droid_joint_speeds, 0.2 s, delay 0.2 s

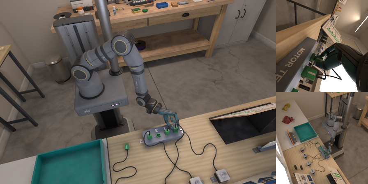R joints -72 52 -12 120 21 -62 -62, 376 385 66, 90 6 -44, 0 99 12, 6, tips 12 27 104, 15 55 106, 5 38 52. Torso joints 587. Base. Camera 742 150 783, -67 12 -73, 24 97 -7

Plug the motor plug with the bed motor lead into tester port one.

[0.00, -0.01, 0.00, 0.01, -0.01, 0.00, 0.00, 1.00, 0.000, 0.000, 0.000, 0.000, 0.000, 0.000, 0.000, 0.000, 0.000, -0.001, 0.000, 0.000, 0.00]
